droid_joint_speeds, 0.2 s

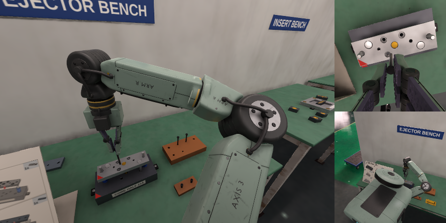R joints 59 118 -60 113 -52 103 71, 576 57 198, 0 0 -100, -9 -100 0, 9. Torso joints 590. Base. Camera 243 -25 496, 84 -24 -49, -27 -96 0

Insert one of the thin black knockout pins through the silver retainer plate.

[-0.12, -0.17, -0.01, 0.16, -0.11, -0.01, 0.22, 0.94, -0.003, 0.000, 0.000, 0.00]
